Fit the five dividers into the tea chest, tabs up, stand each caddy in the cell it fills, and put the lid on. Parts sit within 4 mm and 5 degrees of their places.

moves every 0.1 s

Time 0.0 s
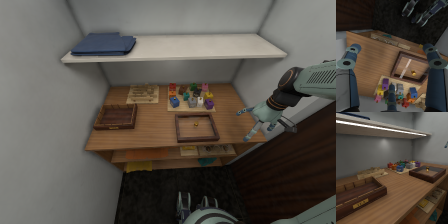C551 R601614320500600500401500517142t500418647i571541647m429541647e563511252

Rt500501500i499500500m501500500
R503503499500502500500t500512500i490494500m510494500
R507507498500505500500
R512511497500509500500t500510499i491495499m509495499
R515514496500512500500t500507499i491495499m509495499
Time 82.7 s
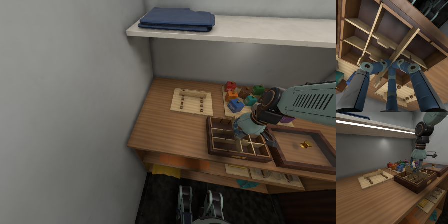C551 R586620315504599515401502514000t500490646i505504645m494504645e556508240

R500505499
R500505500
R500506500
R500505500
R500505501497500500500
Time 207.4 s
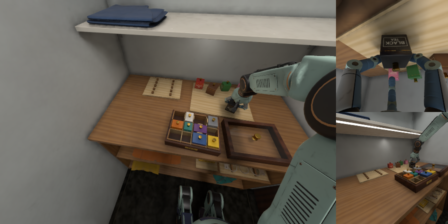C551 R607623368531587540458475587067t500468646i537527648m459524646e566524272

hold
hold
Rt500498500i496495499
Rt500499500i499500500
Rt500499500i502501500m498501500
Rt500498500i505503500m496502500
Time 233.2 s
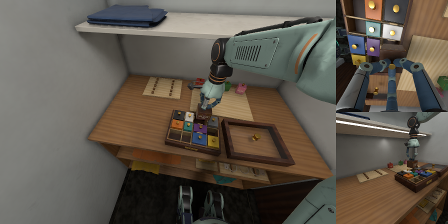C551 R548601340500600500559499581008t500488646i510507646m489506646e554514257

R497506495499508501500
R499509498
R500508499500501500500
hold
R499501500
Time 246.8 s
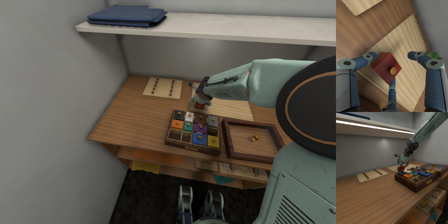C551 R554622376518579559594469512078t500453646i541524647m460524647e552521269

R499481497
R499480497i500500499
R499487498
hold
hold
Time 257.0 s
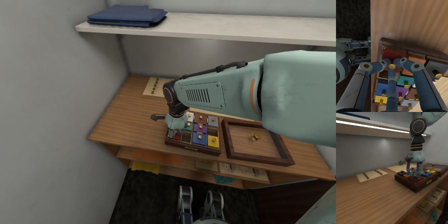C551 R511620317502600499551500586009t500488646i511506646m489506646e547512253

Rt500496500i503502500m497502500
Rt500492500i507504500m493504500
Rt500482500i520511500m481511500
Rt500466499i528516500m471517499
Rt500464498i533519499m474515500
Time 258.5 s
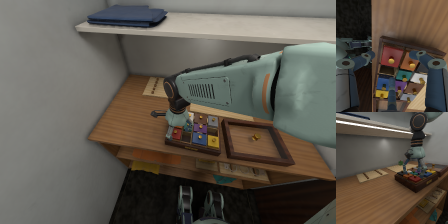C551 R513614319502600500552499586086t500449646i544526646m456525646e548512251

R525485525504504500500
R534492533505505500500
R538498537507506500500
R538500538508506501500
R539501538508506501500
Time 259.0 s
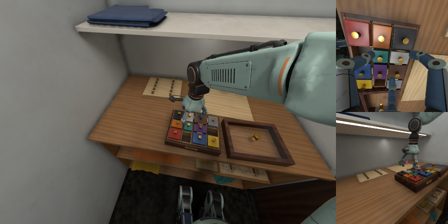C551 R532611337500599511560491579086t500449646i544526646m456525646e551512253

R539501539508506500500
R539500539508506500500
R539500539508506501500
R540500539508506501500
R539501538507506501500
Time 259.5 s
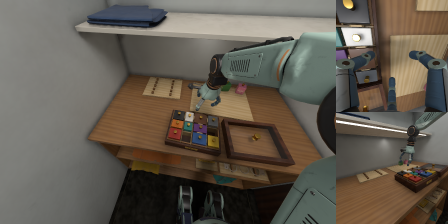C551 R553611358501597524569482570086t500449646i544526646m456525646e554516262

R539501539507506501500
R539501539508506501500
R539500539508506501500
R539500538508506502500
R539500539508506502500
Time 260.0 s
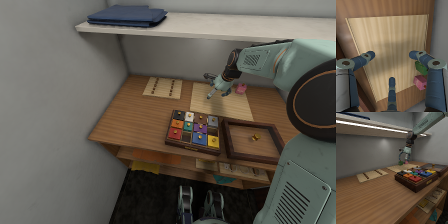C551 R575611379501593536577476559086t500449646i544526646m456525646e560524274

R539501539508506502500
R539501539508506502500
R539501539508506502500
R539500538508505503500
R536501536508505503500
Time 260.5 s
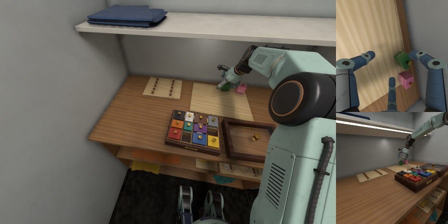C551 R596611400501588548584473548086t500449646i544526646m456525646e570538287

R533501534507505502500
R528500529506504502500
R522500522505503502500
R515500516504502501500
R509500510503501500500
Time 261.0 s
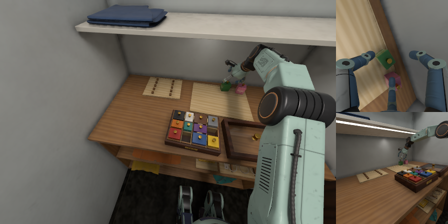C551 R609612412501583555587472540086t500449646i544526646m456525646e578553296

R504501505
hold
R500500500
hold
hold
R500508502t500503500i497498500m503498500
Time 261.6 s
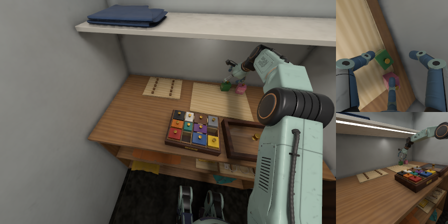C551 R610612413501583556587472540086t500449646i544526646m456525646e578555296

R500517505i496498500m504497500
R501521507t500509499i488493499m512493499
R500520507t500503500i496498500m504498500
R500518506t500510499i488493498m511494498
R500513505t500498501i504502501m496503501
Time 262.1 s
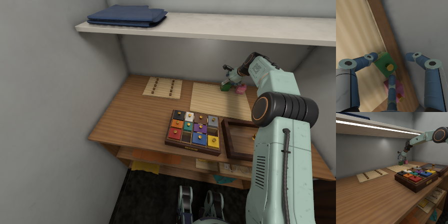C551 R610621416501583556587472540067t500457646i536520646m465520646e579561300

R500507503m495503501
Rt500494501i507504501m492504501
Rt500498500m496502500
Rm499500500
R500501500t500512500m508495500
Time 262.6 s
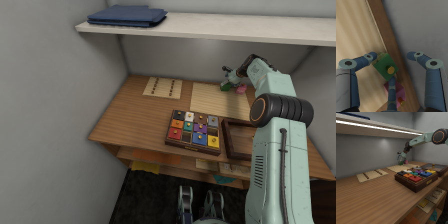C551 R610623417501583556587472540076t500454647i540523647m460523647e579563300

hold
Rt500510500m508495500
Rt500506500m508496500
Rt500508499m508495500
Rt500510498m507494499
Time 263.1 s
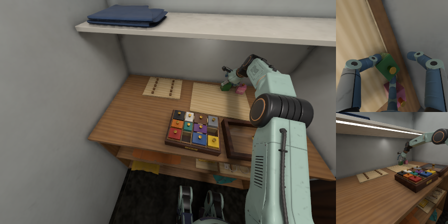C551 R610623417501583556587472540065t500465648i540523647m467522648e579563300

Rt500511497
Rt500511495
hold
Rm507492498
hold
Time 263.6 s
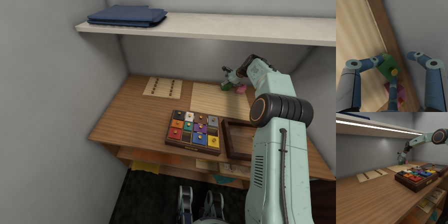C551 R610623417501583556587472540064t500469645i540523647m466524648e579563300

hold
R498496496
R495494491
R490494482
R486497473
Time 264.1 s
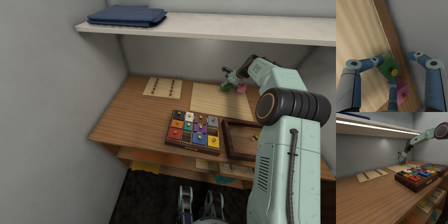C551 R607622411501583556587472540064t500469645i540523647m466524648e577555297

R482498465
R478500459
R476500455
R476500453
R477501455
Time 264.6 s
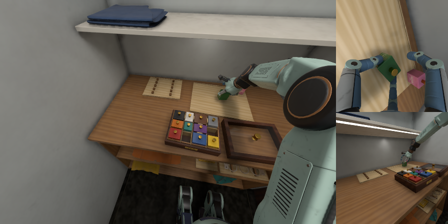C551 R594621389502582557587471539064t500469645i540523647m466524648e570532281

R479501460
R482501467
R486501474499499501500
R490502481
R494502488
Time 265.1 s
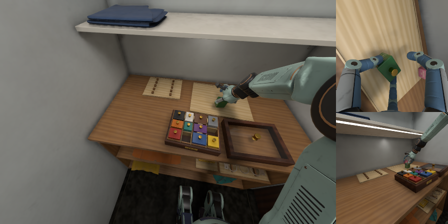C551 R586622374501583556587472540064t500469645i540523647m466524648e565522270

R496504493
R498505497
hold
R500501499
hold
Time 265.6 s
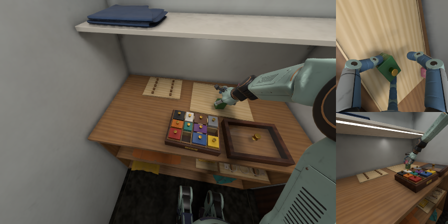C551 R586623373501583556587472540064t500469645i540523647m466524648e564521269

hold
Rt500498502m506493499
Rt500499501m502498500
Rt500500499i501501500m499501500
R500500501t500500498i503502500m496503500
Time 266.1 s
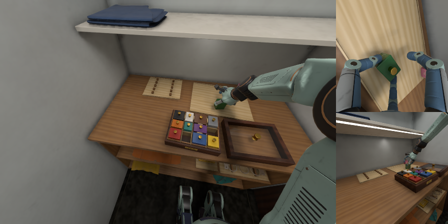C551 R586623373501583556587472540066t500466646i541523647m466525648e564521269

Rt500497499i505503500m495503500
Rt500497500i501501500m496502500
Ri497498500
Rt500494501i495497500m499498499
R500499500t500493501m500497499
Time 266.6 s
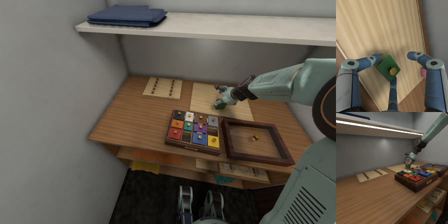C551 R586623373501583556587472540072t500461646i540523647m462526648e564521269

R500493499t500494501m500496499
R500486498
R500481497
R500480497t500499500
R501486498
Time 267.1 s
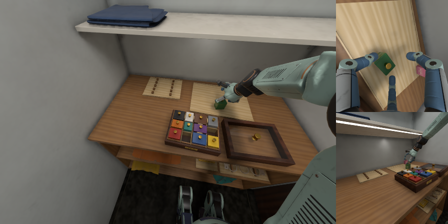C551 R586615372501583556587472540073t500456646i539522647m462523647e563519265

hold
hold
hold
R499500500497498499500t500506500i495497500m505496500
R499500500494496497500t500512500i489494500m510493500
R500500500491495496500t500512500i489494500m511493500
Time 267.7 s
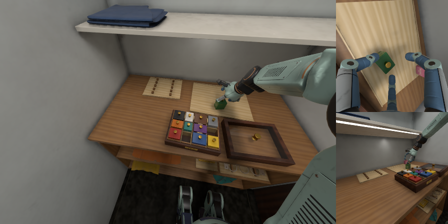C551 R585615372501585552585472544063t500461646i535520647m465520647e563519265

R500500500489493495500t500512500i489494500m511494500
R500500500487491495500t500512500i489494499m511494499
R500500500485490495500t500502500i496497499m504498499
R500500500485490495500t500508498i489493496m511494496
R500500500486490496500t500502499i498499499m502499499
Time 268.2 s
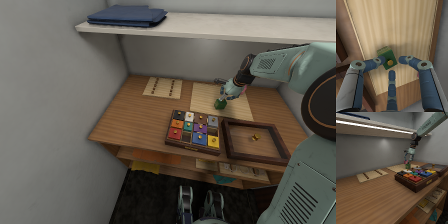C551 R585615371502595530574479563034t500475646i521512646m479512646e564524273

R500500500488491497500t500509498i491495497m509495497
R500500500490493498500t500500501i501501502m499500502
R500500500493495499500t500503499i496498499m504498499
R500500500495497499500t500497501i504502502m496502502
Rt500498501i502501501m498501501
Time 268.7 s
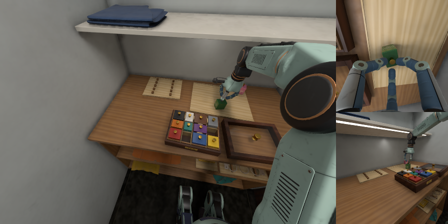C551 R586615370502599514565488575023t500480645i516510645m484509645e565529279

hold
hold
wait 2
R501504502498500501500t500505500i497498500m503498500
R503507503495500501500
R503511504493500501500t500505500m503498500
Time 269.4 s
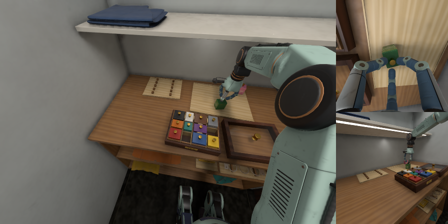C551 R586616371502599510565491575022t500481646i517510646m483510646e566532282

R502511503492500501500t500505500i497498500m504498500
R501509501493500501500t500504500i497498500
R500506501495500501500t500505500i497498500m504498500
R500503500t500499500i496498500m504498500
Rm504498500
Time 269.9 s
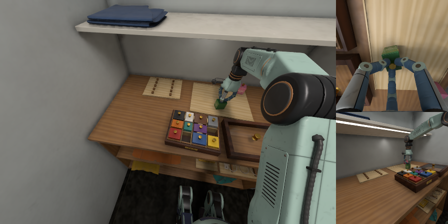C551 R586620371500600500565500576013t500487647i513507646m487507646e567539288

Ri499499500m499500500
R500500499t500506498i496498497m504497497
R499496494t500510496i491495494m509495494
R498491486t500512495i487493492m514493492
R497488475
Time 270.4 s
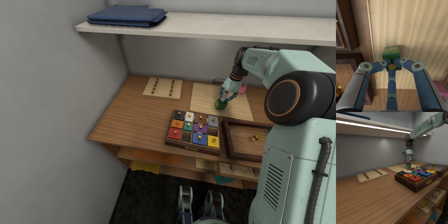C551 R586619368500600500565500576009t500488646i511506645m489506645e567536285

R495486467
R493482460
R492478456
R489473456
R484471458499499500500
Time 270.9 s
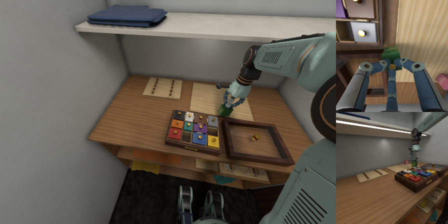C551 R583610350500600501566500576008t500489645i511506645m489506645e562519266

R478474463499494500500
R474481469499488500500
R473489477499484500500
R473496484499482500500
R474499488499481500500
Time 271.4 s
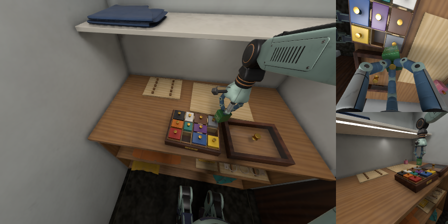C551 R568600333500600500547500588008t500489645i511506645m489506645e557511250

R475500489500481500500
R474500489500482501500
R474500489499482501500
R475500489500482500500i488494494
R475501489500481500500
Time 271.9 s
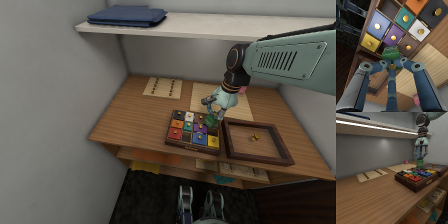C551 R556600327500600500518500598008t500489645i511506645m489506645e555509244

R475500489500482501500
R474500489500482501500
R474500488499482500500
R474500488499481500500
R475500489500481500500
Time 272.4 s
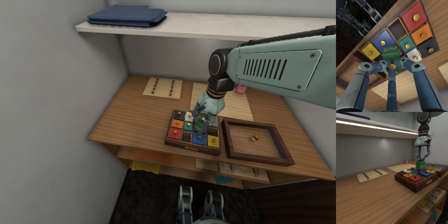C551 R540600321501600500480500598008t500489645i511506645m489506645e555508240

R475500489500482501500
R476500489500483501500
R478501490500484500500i488495494
R482502492500486500500
R485504494500489501500
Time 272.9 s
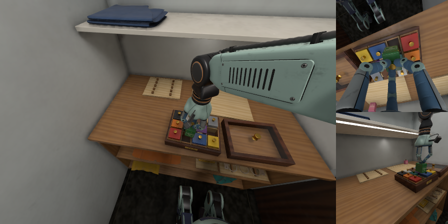C551 R528601315501600500450500587008t500489645i511507645m489506645e555508238

R491507496500493501500
R496509498
R499507499
R499504500
Rm512494494
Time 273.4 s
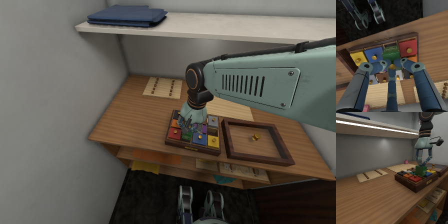C551 R525604314500600500445500583008t500489645i511507645m489506645e555508239

hold
hold
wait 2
R500500500500499499500
R501502499500497499500
R501504499501497499500
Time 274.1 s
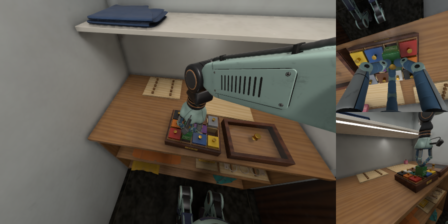C551 R525605314501600500443500582008t500489645i511507645m489506646e555508239

R501505499
R500505499
R500505500i487495493m513495493
R500505500
R500506500
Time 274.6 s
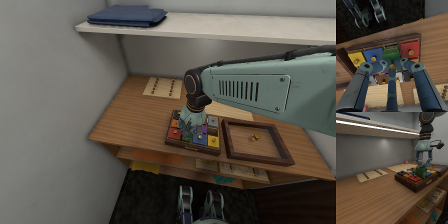C551 R526608314501600501442500582008t500489645i511507645m489507646e555508240

R500505500
R500505499
R500505498
R500505499
R500505500
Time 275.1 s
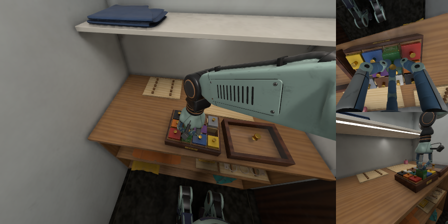C551 R526611313501600501442500582008t500489645i511507645m489507646e554508241

R500505500
R500505500
R500505500
R500505501
R500505500
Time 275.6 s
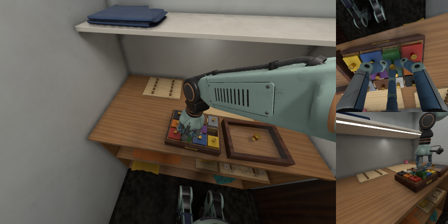C551 R526613314501600501442500582008t500489645i511507645m489507646e554508242

R500505500
R500505500
R500506500
R500506500
R500505500
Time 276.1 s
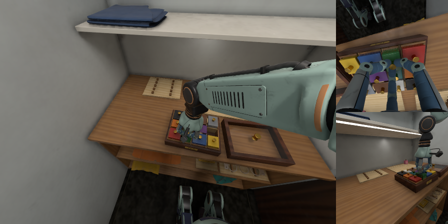C551 R526617313501600501442500582008t500489645i511507645m489507646e553509243

R500505500i488495494
R500505500
R500505500
R500505500
R500505500
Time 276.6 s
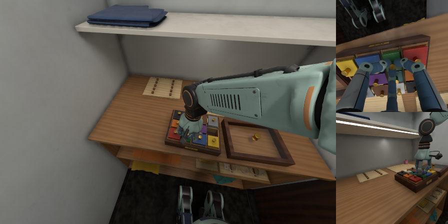C551 R526619314501600501442500582008t500489645i511507645m489507646e553509245

R500505500
hold
R500500500
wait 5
Rt500507496i488496494m513495493
Rt500504498i494498497m506498497
Rt500499500i501500500m499500500
Rt500498500i502501500m498501500
Rt500496500i504502500m497502500
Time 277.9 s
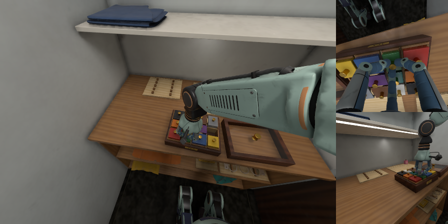C551 R526620314501600501442500582012t500488645i512508646m487508646e552509245

Rt500487500i511506500m490506500
Rt500474500i524513500m477513500
Rt500466500i529516501m472516500
R500500500t500466498i528516499m479511500
Rt500483500i518510500m489506500
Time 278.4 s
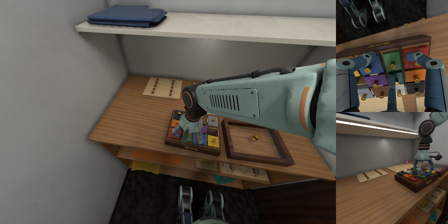C551 R526620314501600501442500582081t500448645i542525646m461523646e552509245

Rt500498501i512506500
R500493500t500505502i499499501m497502501
R500483500t500505501i495497501m496502501
R508479507501500500500m499501500
R520482517503500499500i496498500
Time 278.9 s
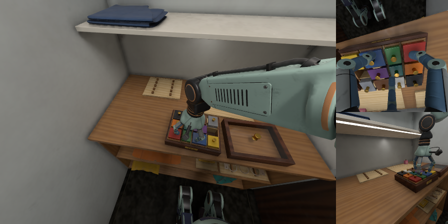C551 R528614316501600503442499582082t500451647i543525647m458524647e554509243

R531489527504499498500
R538495534505499498500
R542499537506500497500
R543500537507500497500
R542500537507499497500
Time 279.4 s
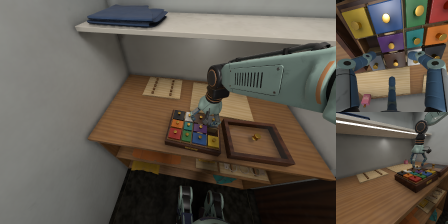C551 R549611334505599512441493581081t500452647i542524646m458524646e554510247

R543500538507499497500
R543501538507500496500
R543501538507500496500
R543500538507500497500
R543500538507500497500
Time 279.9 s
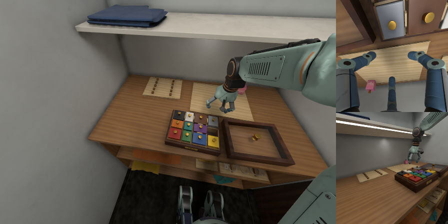C551 R573611354510597524440487579081t500452647i542524646m458524646e557515259

R542501537507499497500
R542501538507499497500
R542500538507500497500
R543500538508500496500
R543501538508500496500
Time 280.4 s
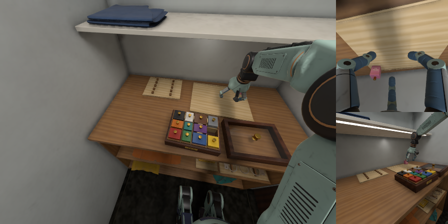C551 R596611374515593535439481577081t500452647i542524646m458524646e564523272

R542501537507499497500
R543500539507499497500
R542500538507500497500
R541501537507500497500
R540501536507500497500
